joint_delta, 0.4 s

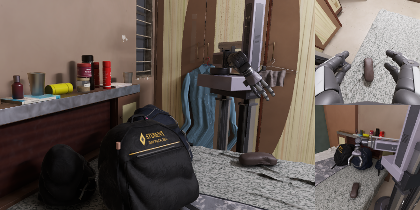R joints -58 6 13 41 -93 -4, 171 497 402, -58 30 -75, 46 89 0, 87, tips 18 -51 147, 18 51 147, -18 52 147, -18 -52 146. Torso joints 727. Camera 1339 1399 583, -48 -86 -18, -88 48 2

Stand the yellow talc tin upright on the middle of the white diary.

R496500500489503503499t500500500i500500500m500500500r500500500 T537
